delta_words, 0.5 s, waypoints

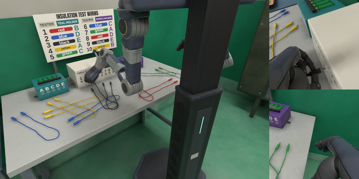R 363 378 1247, -36 91 -18, -46 0 89, 96, tips 15 -12 123, 21 106 124, 4 106 125, -13 107 122, -28 104 102. L -312 497 994, -14 91 40, 78 -14 61, 1, tips 17 -35 106, 19 -56 108, 6 -45 63, -10 -43 56, -22 -41 50. Base. Camera 532, -2 50 87, 100 3 0

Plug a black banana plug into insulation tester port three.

R right 0 L left 2 up 1 away 5 tipaway 0 close 1t503480488i504518488m500500500r500500500l500500500 B500500500
